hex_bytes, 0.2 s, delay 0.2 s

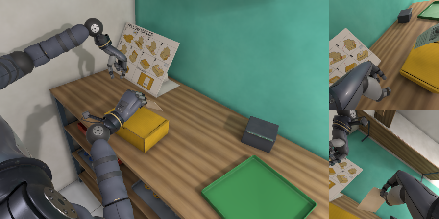R -56 492 689, 55 43 71, 26 -90 34, 0, tips 15 45 122, 17 52 125, 6 45 62, -10 43 56, -22 42 51. L -185 512 893, -10 97 -23, -92 -18 -35, 13, tips 15 -27 125, 15 -66 126, 6 -44 74, -10 -41 66, -22 -39 60. Base. Camera 1501, 4 61 79, 100 -6 0

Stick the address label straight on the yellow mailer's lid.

8058027FE800800800FFF800800800800800800800800800800800800800800800800800800800800800DC5800800800800800800800800800800800800800800800800800800
